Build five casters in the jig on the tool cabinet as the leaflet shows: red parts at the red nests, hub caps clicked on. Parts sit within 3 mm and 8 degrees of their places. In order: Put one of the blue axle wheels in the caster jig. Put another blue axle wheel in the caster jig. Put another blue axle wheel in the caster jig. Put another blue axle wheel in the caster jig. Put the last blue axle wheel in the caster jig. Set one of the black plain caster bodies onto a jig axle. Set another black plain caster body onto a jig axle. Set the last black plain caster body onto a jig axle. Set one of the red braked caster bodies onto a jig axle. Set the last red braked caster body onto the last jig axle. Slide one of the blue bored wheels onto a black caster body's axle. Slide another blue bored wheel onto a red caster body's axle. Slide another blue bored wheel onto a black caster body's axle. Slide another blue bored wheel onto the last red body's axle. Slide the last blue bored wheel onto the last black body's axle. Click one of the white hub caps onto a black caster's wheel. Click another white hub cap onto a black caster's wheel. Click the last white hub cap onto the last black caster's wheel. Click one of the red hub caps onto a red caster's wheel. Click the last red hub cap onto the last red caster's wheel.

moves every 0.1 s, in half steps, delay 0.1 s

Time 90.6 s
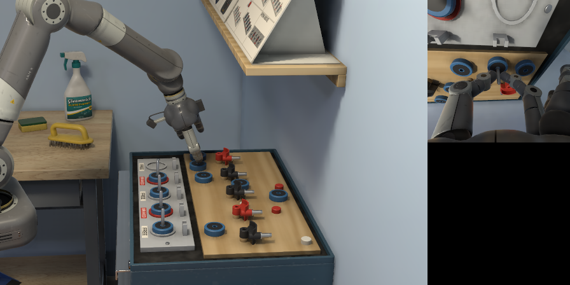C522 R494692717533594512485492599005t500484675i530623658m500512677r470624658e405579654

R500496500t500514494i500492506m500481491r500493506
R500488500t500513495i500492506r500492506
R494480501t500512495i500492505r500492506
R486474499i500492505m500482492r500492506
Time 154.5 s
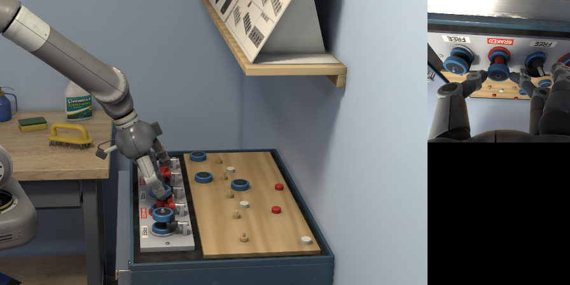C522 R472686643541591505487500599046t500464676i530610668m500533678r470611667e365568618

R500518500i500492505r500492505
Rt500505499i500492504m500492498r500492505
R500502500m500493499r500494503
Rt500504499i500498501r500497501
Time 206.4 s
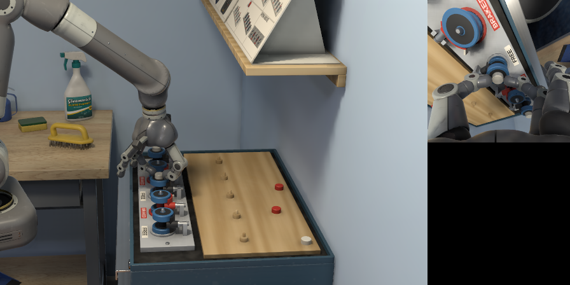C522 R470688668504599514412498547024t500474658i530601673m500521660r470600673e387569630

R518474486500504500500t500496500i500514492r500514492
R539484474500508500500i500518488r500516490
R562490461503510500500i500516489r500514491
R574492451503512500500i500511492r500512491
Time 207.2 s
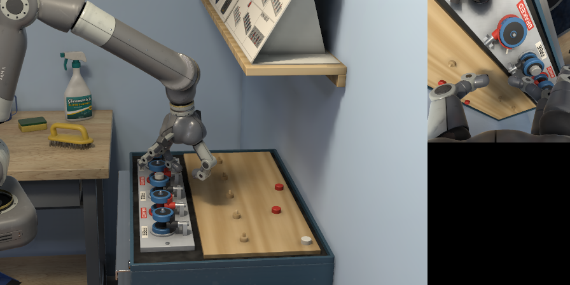C522 R494682653507599514419497559036t500470658i530624658m500528660r470624658e402573630

R580516447501514496500
R577516448501514496500r500501499
R576518449502514497500
R578518449502514497500
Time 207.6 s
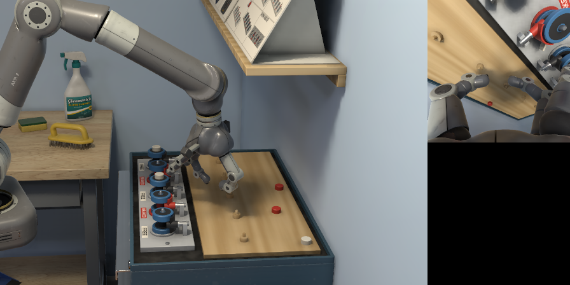C522 R511685642510598515426497568036t500470658i530624657m500528660r470624658e415579628

R578518449501514496500
R578516449501514496500
R577516450502514497500
R578518449501514498500
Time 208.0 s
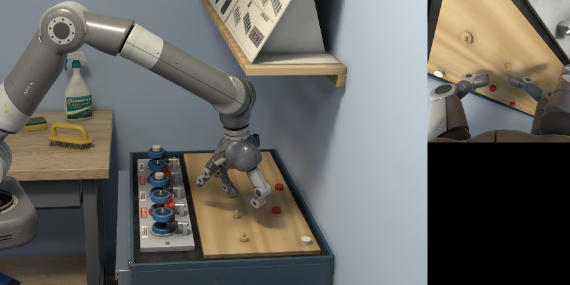C522 R528689630513598515434497575036t500470658i530624657m500528660r470623658e429588625

R577518448500514497500e559548492
R577520450501514496500
R576520452501514496500
R574522451501514496500
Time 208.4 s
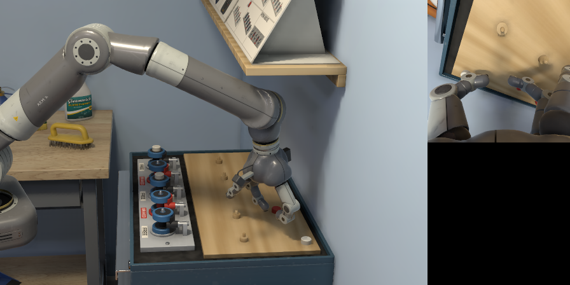C522 R546693619515598514442497582036t500470658i530624657m500528660r470623658e443600622

R565520456501512496500
R552518467501510496500
R537512478
R522508487501504498500
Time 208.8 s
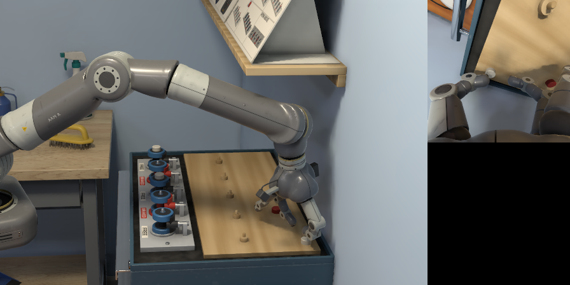C522 R559698610517598513449497586036t500470658i530624657m500528660r470623658e452613618

R509502494
hold
hold
R500500500
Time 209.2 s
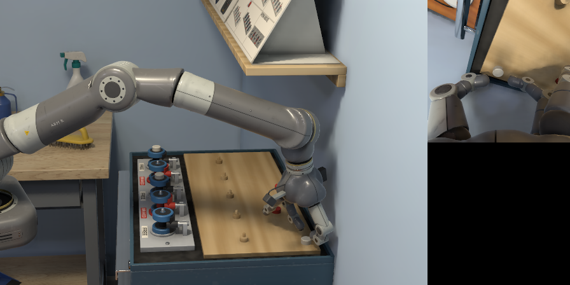C522 R561698609518597514451497587036t500470658i530624657m500528660r470623658e453614617

hold
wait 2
R498508499
R498514499498498499500
R498518499
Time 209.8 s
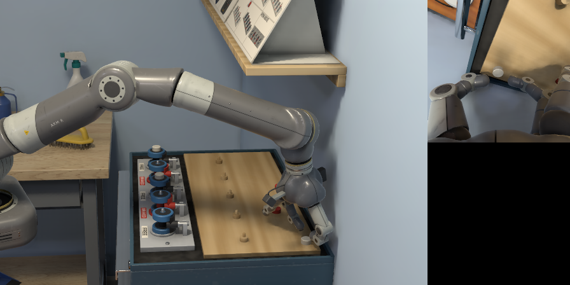C522 R561699609518597513450497587036t500470658i530624657m500528660r470623658e453614617

R500516500
R500514500
R500508500
hold
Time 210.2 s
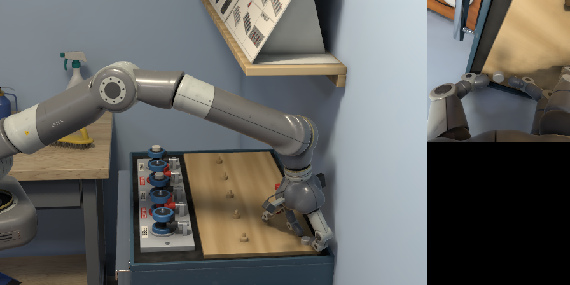C522 R561703609518597513450498586036t500470658i530624657m500528660r470623658e453615617

R500500500
hold
hold
Rt500505500m500494499
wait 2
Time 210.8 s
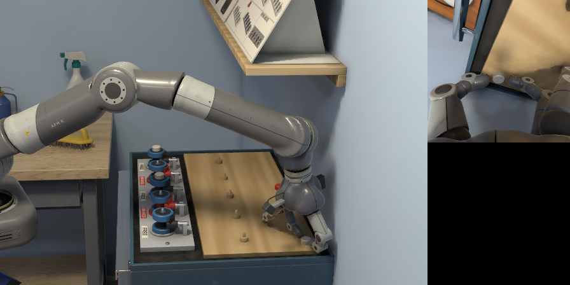C522 R561703609518597513450498586032t500471658i530624657m500526660r470623658e453615617

Rt500503500m500495500
Rt500502500m500495500
Rt500503500
Rt500503500m500495500
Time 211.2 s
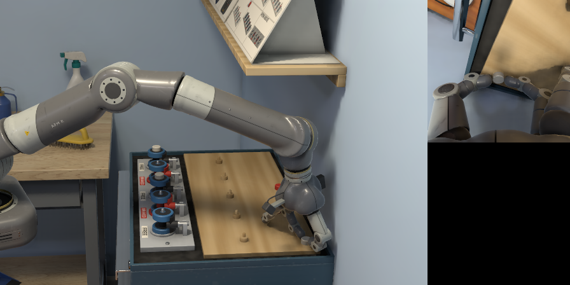C522 R561703609518597513450498586022t500475658i530624657m500520660r470623658e453615617

Rt500499500m500499500
Rt500501499i500497502m500497498r500499500
Rt500502498i500493506m500496497r500495504
Rt500504499i500493506m500495498r500493506
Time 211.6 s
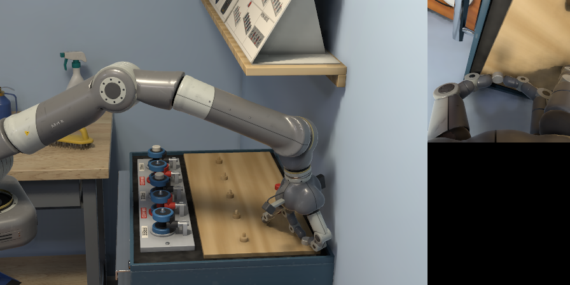C522 R561703609518597513450498586020t500475658i530623659m500518660r470621660e453615617

Ri500492506r500494504
Rt500503499i500492506r500496503
Rt500503499i500492506
Ri500492506m500495498r500494504
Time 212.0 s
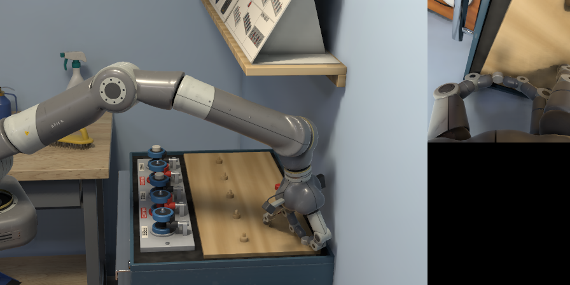C522 R561703609518597514450497586019t500476658i530619662m500518660r470613667e453615617

R501498498r500496503
R501492498
R501486498i500492506r500498501
R500482500i500492505r500501499
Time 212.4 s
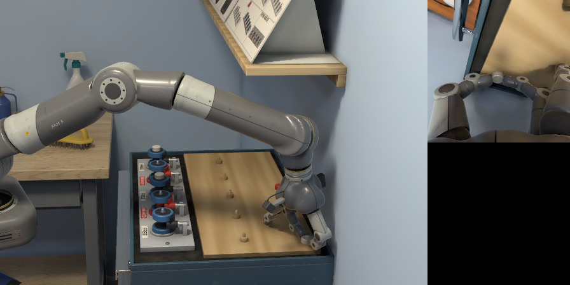C522 R561701609518597514450497586019t500476658i530614666m500518660r470609669e453614617

R488476503498498499500i500492505
R466470505500494500500i500494504r500499500
R441464506500490500500i500493504r500497502
R417464508500484500500
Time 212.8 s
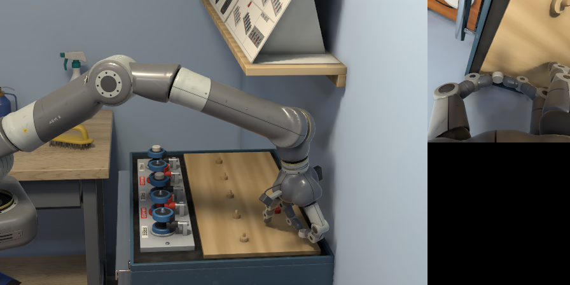C522 R556696609518597514447498585019t500476658i530605671m500518660r470608670e447605618

R403468512500482500500i500498501r500496502
R399472514500480500500i500498501r500498501e426426509
R400476513500480503500
R400476513500480503500r500497501
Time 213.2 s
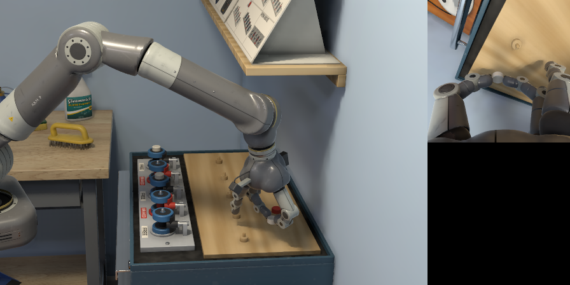C522 R535689612517597516436499577019t500476658i530601673m500518660r470604672e429588619

R402478511500482503500
R409478512500482503500e428458486
R419480512500484503500r500498501e432466471
R432486507500486503500e443476470
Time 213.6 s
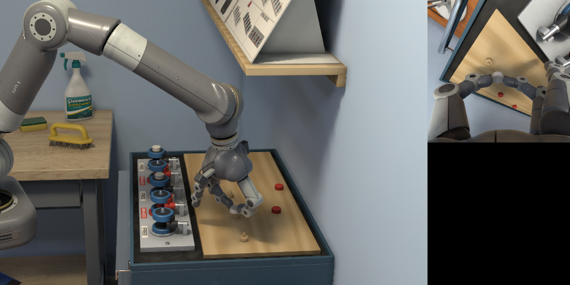C522 R514684615515597518426499567019t500476658i530600674m500518660r470601673e412577616

R444490505500488503500e455484474
R451490506500490503500e459488474
R452492507500490503500e461488476
R454496505500492503500e465490476
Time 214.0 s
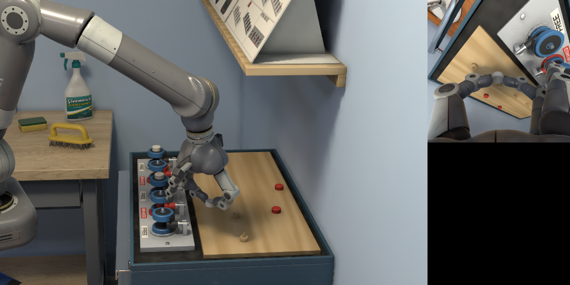C522 R501682616513597519420499560019t500476658i530600674m500518660r470600674e402574611

R459500504500492503500e468494479
R462502504502492501500e470496480
R459504504502492501500e468496479
R458504506502492501500e470496477
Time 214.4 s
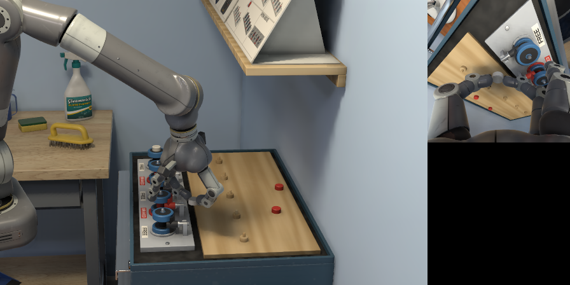C522 R492682617511597520417499555019t500476658i530600674m500518660r470600674e394572607

R461504506499492502500e470496480
R462504504499492502500e470498480
R461504506502492501500e471500478
R462506504502494501500e473500480
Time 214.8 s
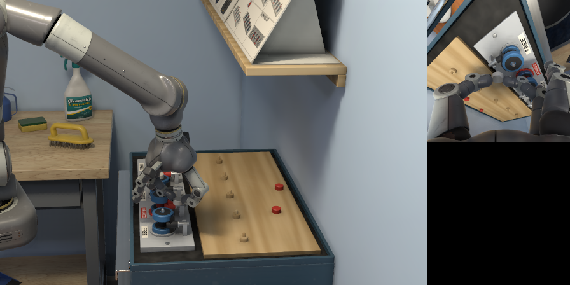C522 R483683618510598520413499550018t500476658i530600674m500518660r470600674e387572603

R468508503502494501500e479500482
R476508505502494501500e484502485
R486506502e490502490
R492502501e496500495
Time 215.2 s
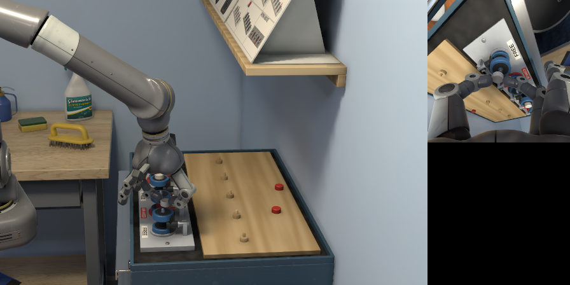C522 R477685619509597521411498546018t500476658i530600674m500518660r470600674e383572600

Re500500497
hold
hold
hold
hold
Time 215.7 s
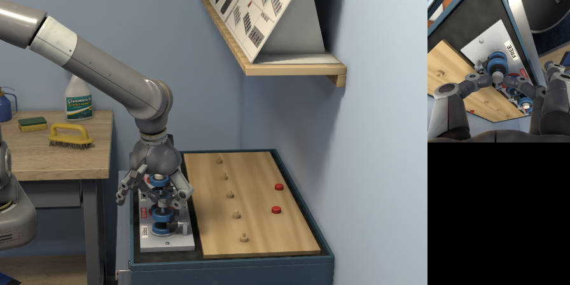C522 R476685619508597521411498546018t500476658i530600674m500518660r470600674e383572600

R500508500
R502514501
R502514501
R500512500
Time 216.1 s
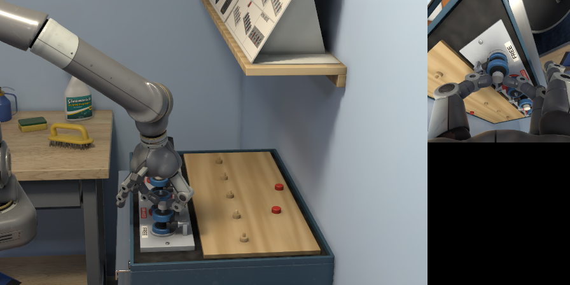C522 R476687619508597521411497546018t500476658i530600674m500518660r470600674e384572598

R499512502
R499512502
R500512500
R500512500
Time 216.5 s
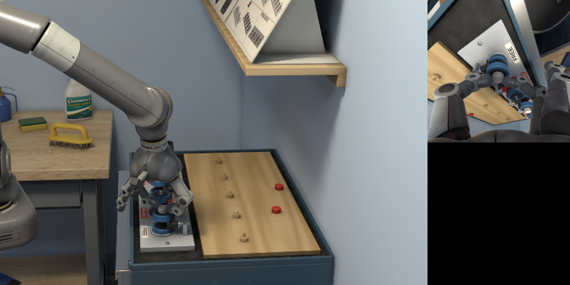C522 R476689619509597521411498546018t500476658i530600674m500518659r470600674e385573597

hold
R500506500
R500498500
R500492500
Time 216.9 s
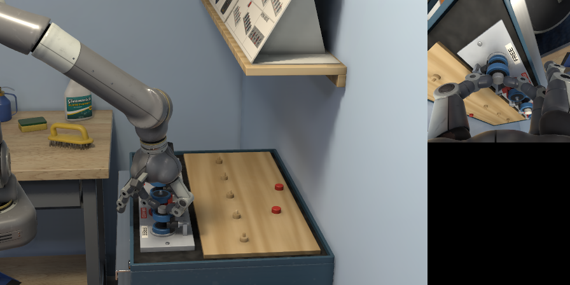C522 R476689619509597521411498546019t500477657i530600674m500518660r470600674e385573597

R500494500
hold
hold
hold
hold
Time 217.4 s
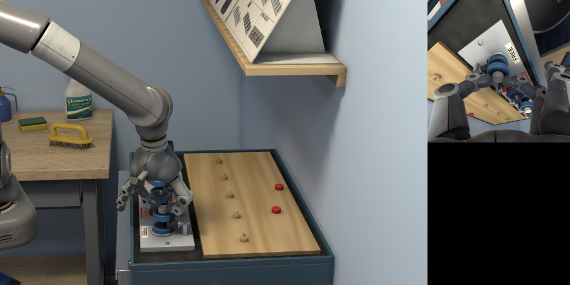C522 R476689619508597521411498546018t500476658i530600674m500518660r470600674e385573597

R500500500t500502499m500498499
R500502500t500500499m500499500
Rt500498500m500502500
R500496500t500497500m500503500
R500482500t500496500m500504499
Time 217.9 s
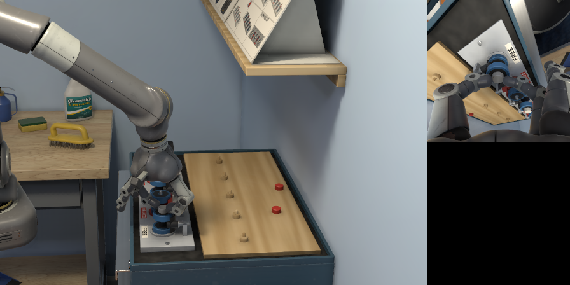C522 R476689619508597521411498546021t500475658i530600674m500519660r470600674e385573597

R503472502t500493500i500507496m500508500r500507496
R522480511t500495500i500515490r500515491
R546492519499500502500t500497500i500516490r500516490
R567498528i500516489r500515490e564530445
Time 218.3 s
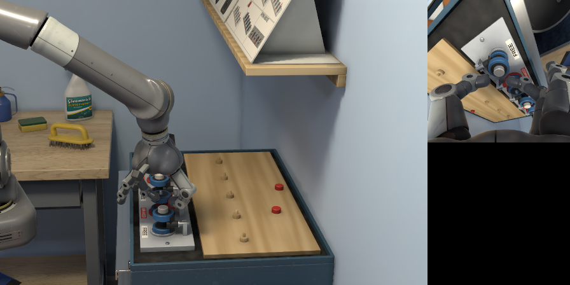C522 R480684621509597521411498546034t500470657i530609669m500527660r470609669e388574596

R582496534497502500500i500511491r500511491e578544433
R587496538i500507494r500508493e585544454
R587496538
R587502538497502500500i500505496r500505496
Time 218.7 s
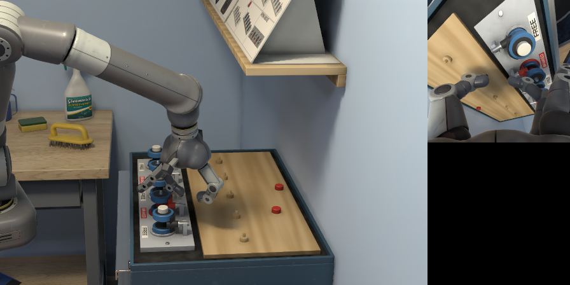C522 R497684628507598520412497547035t500469657i530620661m500528660r470620661e406583587

R585510536
R585520536498502499500
R584526535r500504496
R581530536498502499500
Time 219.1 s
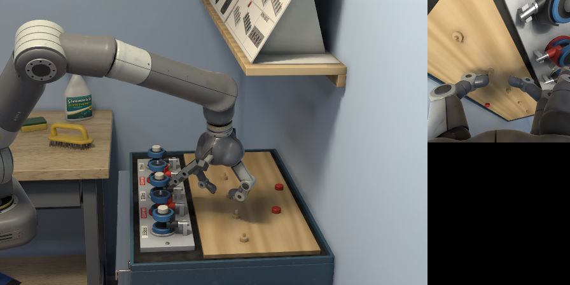C522 R516687636506598518413496548035t500469657i530625657m500528660r470623659e426593590

R582530534
R584530535497502498500r500504496
R579528534
R570524530
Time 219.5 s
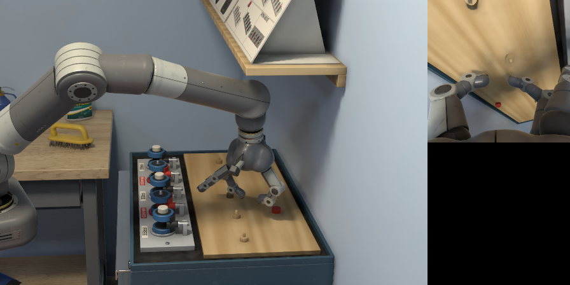C522 R534694644505598517413496550035t500469657i530625657m500528660r470622660e443606598

R558518523
R539512514
R524508508498500499500
R512502504
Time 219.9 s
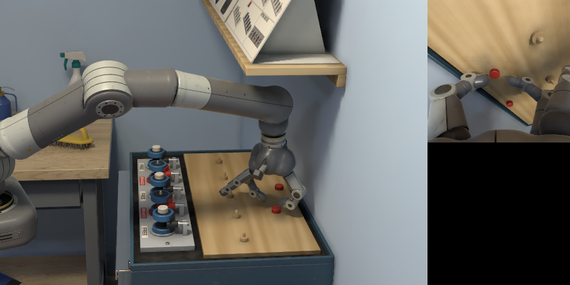C522 R545698649506598516413497550035t500469657i530625657m500528660r470622659e450614604

hold
hold
R498500499
hold
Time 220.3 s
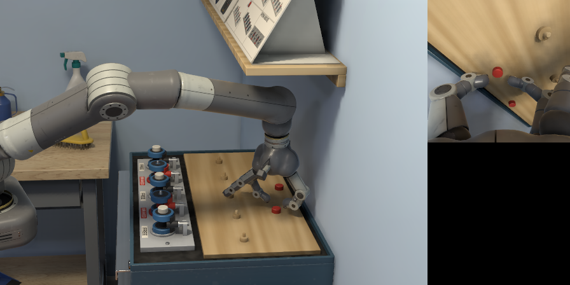C522 R546698649506599516413497550035t500469657i530625657m500528660r470622659e450614604

hold
hold
hold
R502506501501502498500
R503514500
